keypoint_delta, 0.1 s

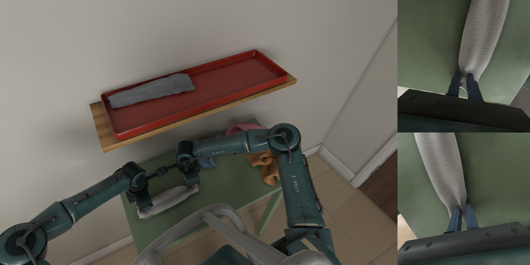R -50 812 453, -1 100 0, -45 0 89, 11. L -205 811 371, 0 100 0, 44 0 -90, 16. Base. Camera 836, -1 75 67, 100 1 0

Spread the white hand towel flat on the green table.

R500503500499500505503500497 L499503500498500504502500496 B500500500
